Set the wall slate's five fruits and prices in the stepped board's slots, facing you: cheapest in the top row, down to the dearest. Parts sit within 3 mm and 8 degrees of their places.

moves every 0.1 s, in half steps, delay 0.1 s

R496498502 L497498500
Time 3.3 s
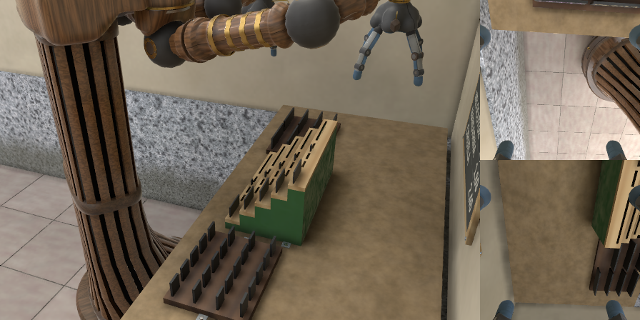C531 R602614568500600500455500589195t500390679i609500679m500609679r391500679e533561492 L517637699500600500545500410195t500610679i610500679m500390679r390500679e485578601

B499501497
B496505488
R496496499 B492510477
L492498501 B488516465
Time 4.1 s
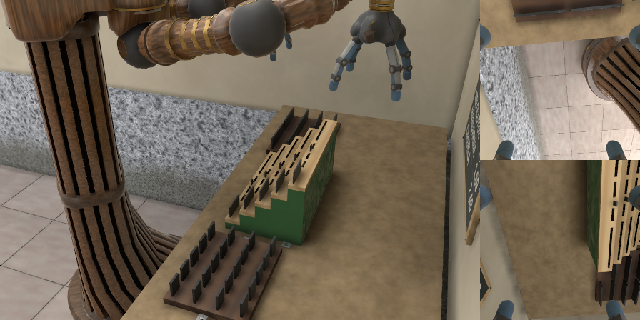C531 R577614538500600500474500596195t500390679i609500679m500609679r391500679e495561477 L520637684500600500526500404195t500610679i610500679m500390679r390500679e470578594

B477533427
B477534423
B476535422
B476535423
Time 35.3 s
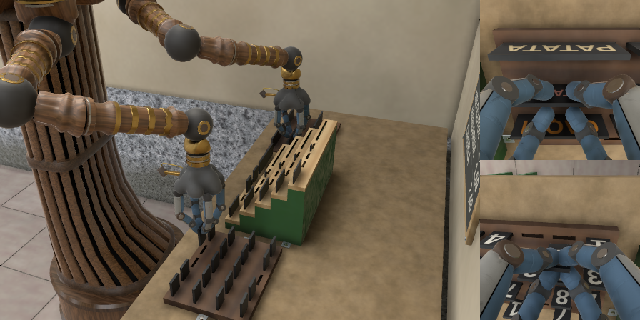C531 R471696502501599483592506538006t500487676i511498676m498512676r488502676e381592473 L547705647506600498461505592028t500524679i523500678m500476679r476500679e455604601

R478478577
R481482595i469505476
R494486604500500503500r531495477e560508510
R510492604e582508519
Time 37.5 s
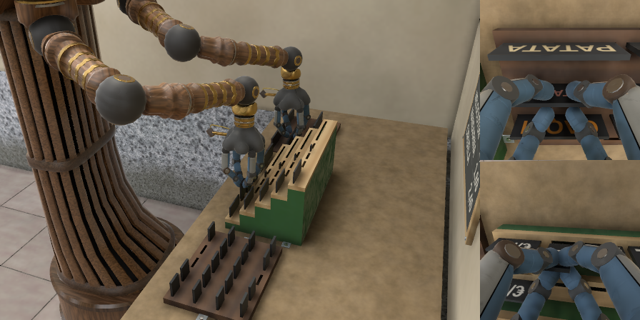C531 R500699554497598483592509537006t500487676i511498676m499512676r488501676e432603494 L547705647507600498461505592028t500524679i523500678m500476679r476500679e455604601

R499510502
R499510502t499521485m506471478r530490478
R499510502
R497510503
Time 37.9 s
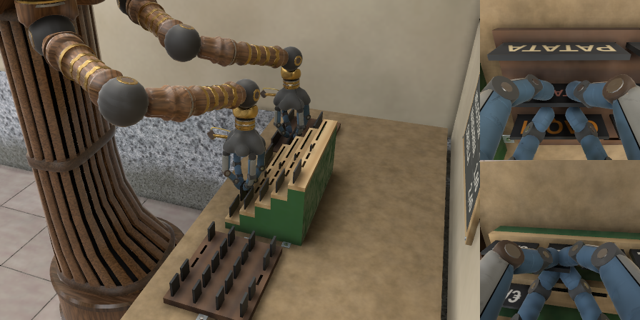C531 R500702554497598483592510537006t500487676i511498676m499512676r488501676e432605494 L547705647507600498461505592028t500524679i523500678m500476679r476500679e455604601

R497508503
Rt499521485i469510475r530489477
hold
hold
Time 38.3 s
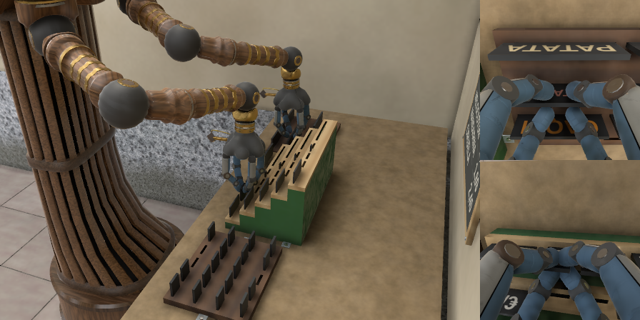C531 R500703554497598483592509537006t500487676i511498676m498512676r488501676e432605494 L547705647507600498461505592028t500524679i523500678m500476679r476500679e455604601

hold
hold
R499500502t499521485i468511475m507470478
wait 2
Rt500511493i483504489m504484490r516496490
R499498502t500499500i499500500m500499500r501500500
Ri501500500m500501500r499500500
Rt500499500i501501500m500501500r499500500
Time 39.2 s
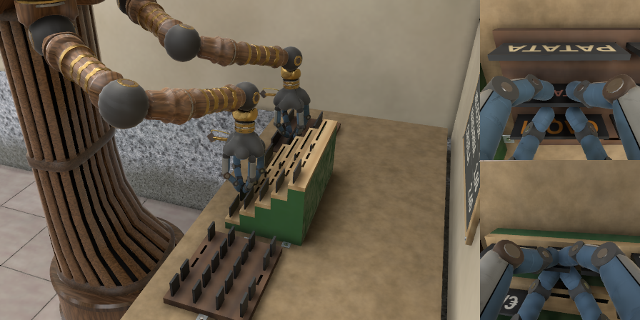C531 R500703554497598483592509537008t500485676i512497676m498513677r486502677e432605494 L547705647506600498461505592028t500524679i523500678m500476679r476500679e455604601

Rt500499499i502501499m501502499r499499499
R499498502t500498499i503501499m501502499r498499499
Rt500496499i504501499m501504499r497499499
R500494503i504501500r496499500
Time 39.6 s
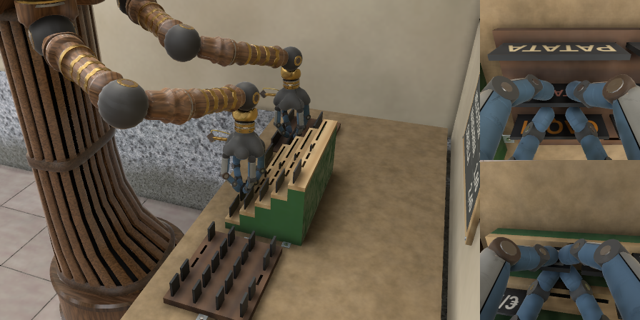C531 R500703554497598483592509537013t500483676i515497675m498515675r484502676e432605494 L547705647506600498461505592028t500524679i523500678m500476679r476500679e455604601

R500484503t500498500m500504500r497499500e506486502
R499472502t500501500i501501500m500504501r499500500
R496458499t500499502i503501502m500504502r498500502
R490450494t500497502i504501502m501504502r497500502
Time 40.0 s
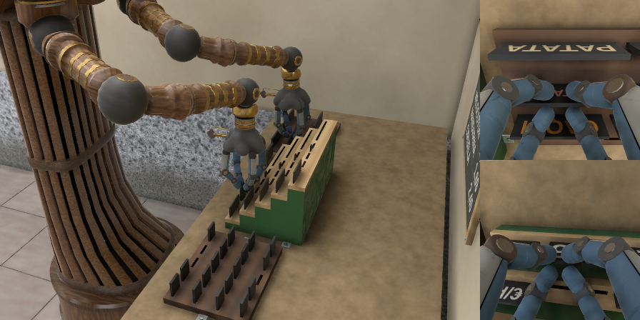C531 R500698554497598483592509537019t500481676i518498676m499520676r481501676e432601493 L547705647506600498461505592028t500524679i523500678m500476679r476500679e455604601

R477454469t500496503i505501503m501504503r496499503
R462466443t500497502i504501502e445476463
R454478422t500498501r497499501e429478454
R450486411503500500500e416482453
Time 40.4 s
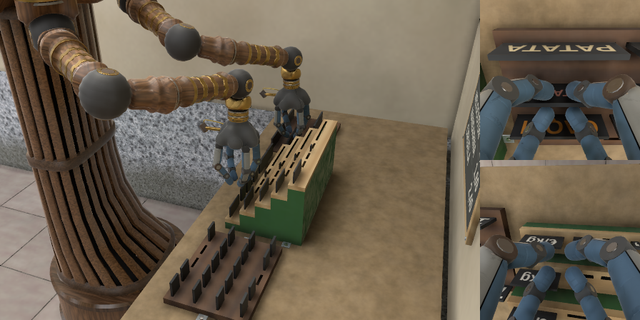C531 R493690543498598483592509538027t500477679i523500679m500524679r477500679e420595486 L547705647507600497461505592028t500524679i523500678m500476679r476500679e455603601

R451494404504500501500t500499500e406490452
R458492402506500500500i501500500e404492461
R458500402506500500500e406498465
R462500400507500498500e412496473
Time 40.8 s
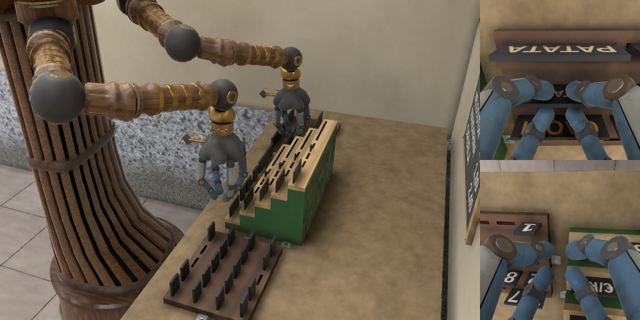C531 R483689521498599487592507538028t500476679i524500679m500524679r476500679e399593476 L547704647507600497461505592028t500524679i523500678m500476679r476500679e455603601

R465506397508500499500
R469504396507500498500
R470508397507500498500e433510489
R475508398507500498500e443506492
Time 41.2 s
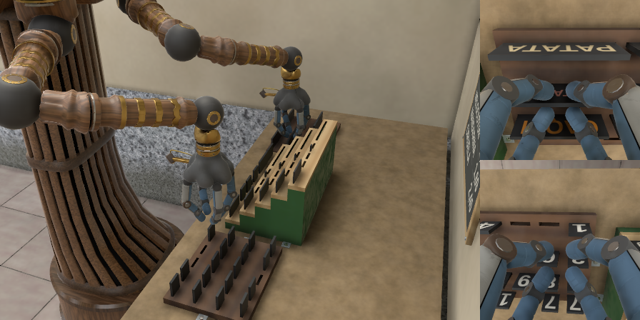C531 R476691498499600494592503539028t500476679i524500679m500524679r476500679e380594473 L547705647507600498461505592028t500524679i523500678m500476679r476500679e455604601

R479510397506500500500e456514496
R482512396506498500500e467516498
R485514396504500498500e474518499
R487516396501500498500e484518500
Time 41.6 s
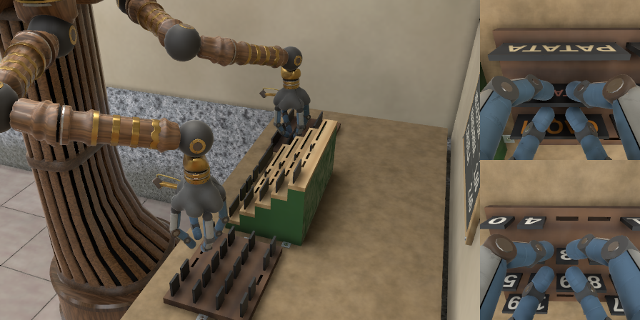C531 R472694475500600499592501539028t500476679i524500679m500524679r476500679e370597472 L547705647507600498461505592028t500524679i523500678m500476679r476500679e455604601

R492518406500500500500e502522501
R496520417500500500500e511520502
R498528445e514520502
R500534473
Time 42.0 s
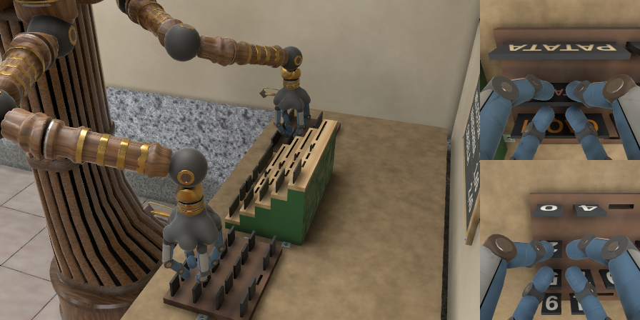C531 R470700457500600501592500540028t500476679i524500679m500524679r476500679e370601472 L547705647506600498461505592028t500524679i523500678m500476679r476500679e455604601

R501528490
R500522500
R499512504
R499502504
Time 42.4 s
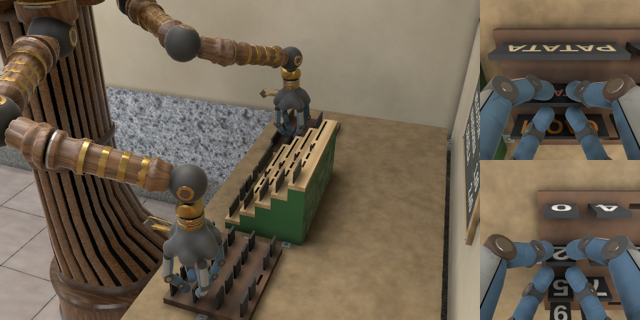C531 R470705456500600500592500540028t500476679i524500679m500524679r476500679e371604472 L547705647507600498461505592028t500524679i523500678m500476679r476500679e455604601

hold
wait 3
R500500503t500505500i495500500m500495500r505500500
R500504503
Rm500495500
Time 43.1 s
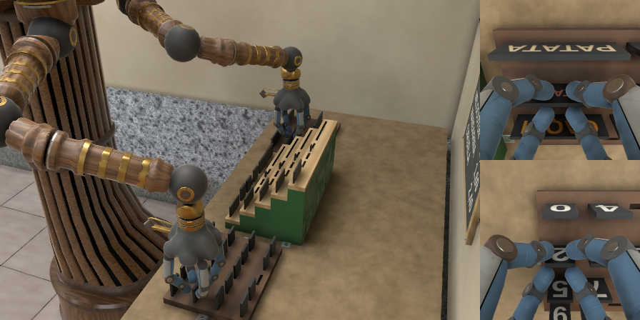C531 R471706456500600500592500540022t500479679i521500679m500521679r479500679e372605472 L547705647507600498461505592028t500524679i523500678m500476679r476500679e455604601

R497502503t500505500i495500500m500494500r505500500
Rt500504500i495500500r505500500
Rt500506497i490500495m500490495r510500495
Rt500514492i479500487m500478487r522500487
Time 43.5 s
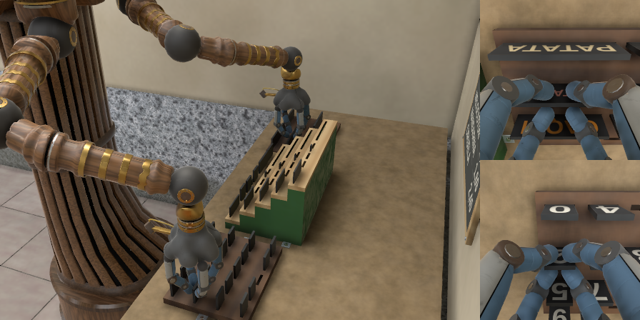C531 R470706456500600500592500540012t500484679i516499679m499516679r484500679e372605473 L547705647507600498461505592028t500524679i523500678m500476679r476500679e455604601

Rt500516490i476501485m501476484r524500484
R499496502t500515491i479502487r521498486
R499492502t500515491i480503487m502478486r522498486
R499482502r522497486
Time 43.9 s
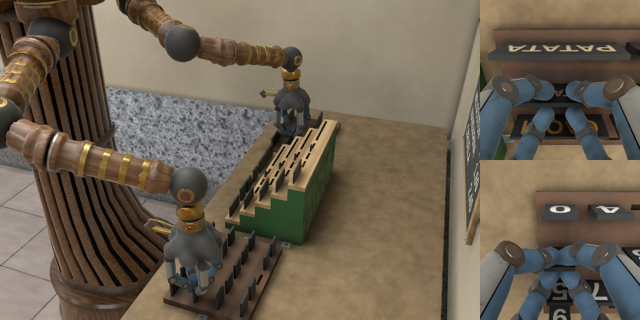C531 R470706456500600500592500540006t500486677i512498676m499512677r487502677e371605472 L547705647506600498461505592028t500524679i523500678m500476679r476500679e455604601

R499470504i480504487
R499452504i481504488m502479486e501474498
R500438506r521496487e501468498
R504432517e507466498
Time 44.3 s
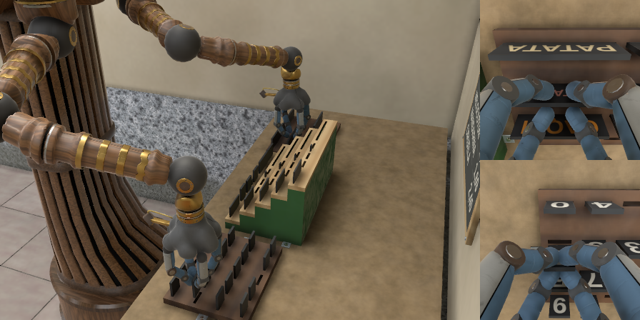C531 R471697456500600500592500540006t500487677i512498676m499512677r487501677e370599472 L547705647507600498461505592028t500524679i523500678m500476679r476500679e455604601

R511434533e511468499
R522438557t500514491i482505489m503480487r520495487e518470500
R531444577e530474502
R534454591e537480503
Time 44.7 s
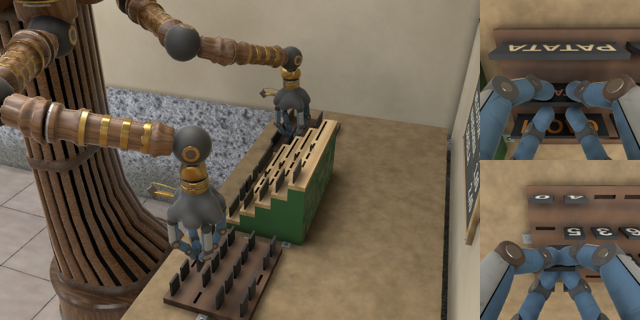C531 R475684467500600500592500539006t500487677i512498676m499512677r487501677e373592472 L547705647506600498461505592028t500524679i523500678m500476679r476500679e455604601

R536458593e544484504
R535468597i483506489m503481487r519494487e546490505
R538470597e554486508
R536474598e556492509
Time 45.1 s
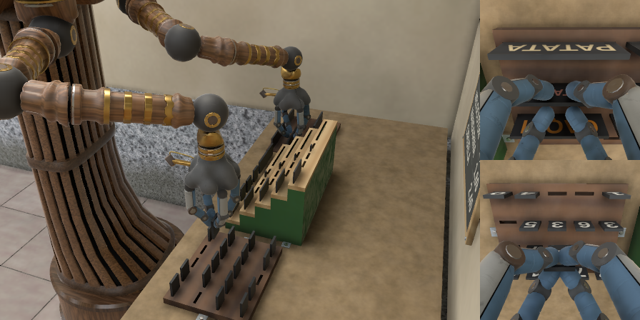C531 R484677487500600499592500539006t500487677i512498676m499513677r487501677e382587473 L547705647506600498461505592028t500524679i523500678m500476679r476500679e455604601

R538476597e562496511
R536482598i482506488m504479487r520493487e565498514
R538482600e568498517
R538484600t500515491i481507488m504479486r521493486e572500521
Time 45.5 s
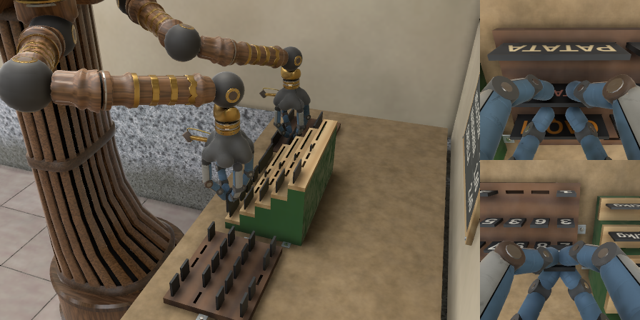C531 R492673508500600499592501539006t500487677i512498676m499513677r487501677e395585476 L547705647506600498461505592028t500524679i523500678m500476679r476500679e455604601

R538486600e572498524
R538490600500500500500e578500529
R539492601i482507488r521492486e579504532
R538496602e580510536
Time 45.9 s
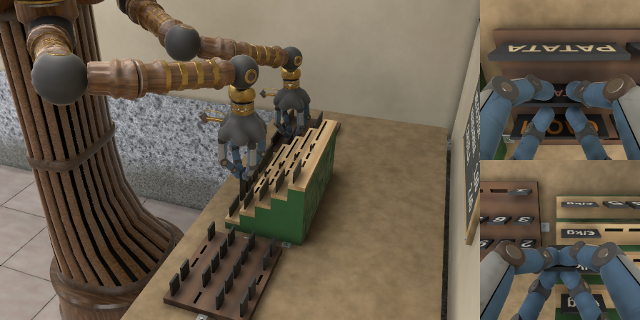C531 R502670530499600499592501539006t500487677i512498676m499513677r487501677e411584481 L547705647507600498461505592028t500524679i523500678m500476679r476500679e455604601

R537500601t499514491i482508489m504480487r520491487e576514537
R536504598e575510542
R536508598e580514549
R538512600e577516552
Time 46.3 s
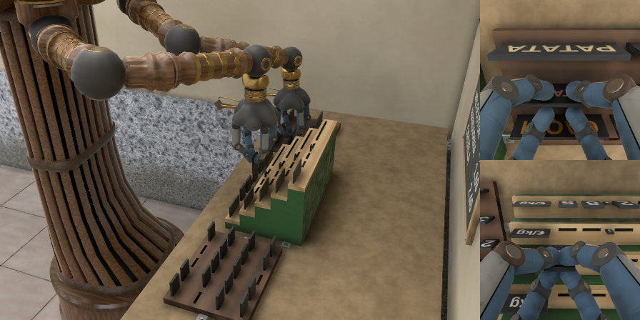C531 R510672551499600499592501539006t500487677i512498676m499513677r487501677e428586490 L547705647506600498461505592028t500524679i523500678m500476679r476500679e455604601

R538520597e575520555
R534536591t499514491i483508489m505481487r519490487e567532554
R531542580e562534551
R520548560e544536541
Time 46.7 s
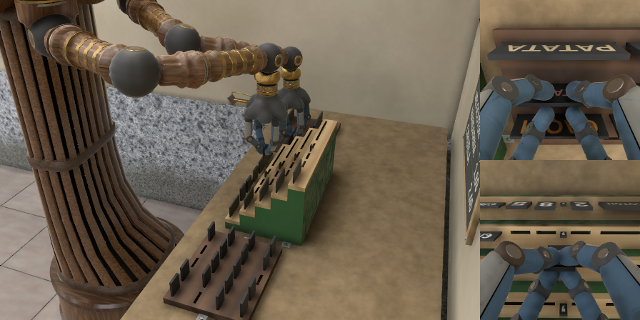C531 R518679570499600499592501539006t500487677i512498676m499513677r487501677e443591502 L547705647507600498461505592028t500524679i523500678m500476679r476500679e455604601

R511548536e526532525
R504540517e512530513
R500524506t499515490i483509489r520489487
R499510504
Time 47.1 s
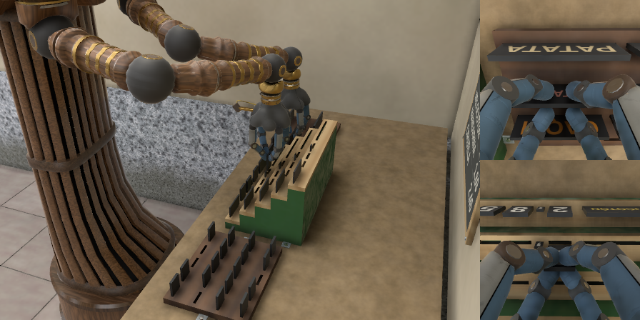C531 R520687575499600499592501539006t500487677i512498676m499513677r487501677e446596505 L547704647507600498461505592028t500524679i523500678m500476679r476500679e455603601

R497506503
Rt499515490m506480487
Rt499516490i482509488m506479487r521489486
hold
R499502502499502502500
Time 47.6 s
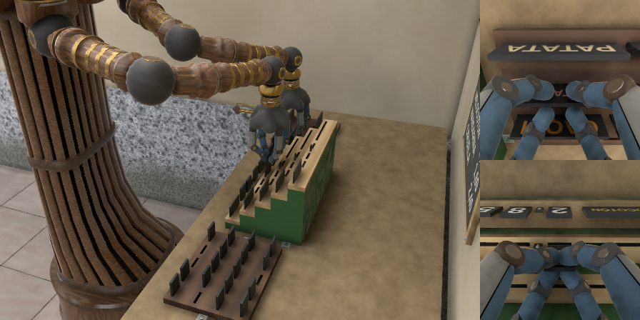C531 R520689575500600499592501539006t500487677i512499676m499513677r487501677e446596505 L547705647506600498461505592028t500524679i523500678m500476679r476500679e455604601

R500506503
R500508503
R499508502t499516490i482510488r521488486
R497510503
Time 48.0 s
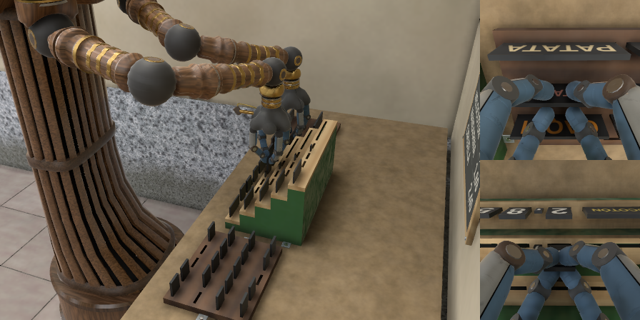C531 R521690575499600499592502539006t500487677i512499676m499513677r487501677e447598506 L547705647506600498461505592028t500524679i523500678m500476679r476500679e455604601

R497510503t499515490i483511489m506480487r520487486
R499510502
R499508502
R499504502t499516490m507480487
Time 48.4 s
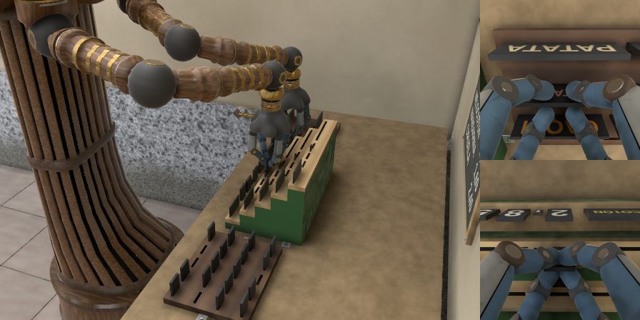C531 R520693575499600499592502539006t500487677i512499676m499513677r487501677e447599506 L547705647507600498461505592028t500524679i523500678m500476679r476500679e455604601

hold
Rt499516490i482511488m507479486r521487486
Rt499516490
Rt499512493i486504492m504484490r517495490 Lt500497500i498500501m500504500r503500500
Rt500504498i495503498m502494497r506496497 L499502502t500495500i496500501m500506500r506500500
R499498502t500499500i501500500m500501500r499500500 L499504502t500495500i495500500
Rt500499500m500501500 L499504502t500495500i494500499m500506499r506500499
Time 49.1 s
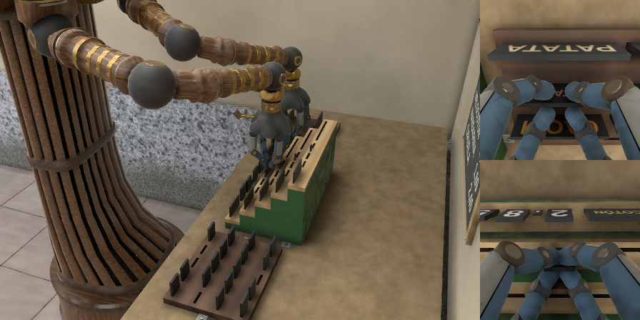C531 R520693575499600499592501539008t500486677i513498677m498513677r486501677e447599506 L547705647506600498461505592021t500520679i521500680m500480679r479500679e455604601

Rt500498500i502501500m501502500r498499500 L499502502t500499500i497500499m500503499r502500499
Rt500498500i503501500m501502500r498499500 Lt500493496i488500494m500512494r512500494
R497498503t500494500i507501500m501507500r494499500 Lt500485491i477500486m500523486r523500486
Rt500492500i509502501m502509500r492498500 L499500504t500479486i469500479m500531478r531500479
